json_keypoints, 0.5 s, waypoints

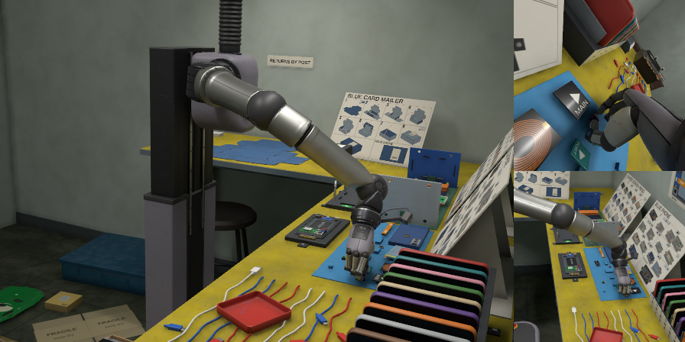R 565 -329 6, 0 0 -100, 3 -100 0, 7, tips 15 26 90, 15 53 92, 5 37 62, -8 34 55. Base. Camera 831 -1435 515, -42 88 -24, 90 44 4
{"arm": {"points": [565.4, -329.9, 126.3, 564.8, -316.1, 6.4, 565.7, -342.6, 6.3], "thumb": [14.6, 25.5, 90.4], "index": [14.9, 52.9, 91.7], "middle": [5.2, 36.6, 62.2], "ring": [-8.0, 33.5, 55.1]}, "base": [0.0, 0.0, 0.000]}

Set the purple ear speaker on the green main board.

{"arm": {"points": [565.1, -329.5, 124.9, 564.7, -318.8, 4.9, 565.4, -339.0, 4.9], "thumb": [14.6, 29.5, 90.4], "index": [14.9, 47.9, 91.7], "middle": [5.2, 36.6, 62.4], "ring": [-8.1, 33.6, 54.7]}}
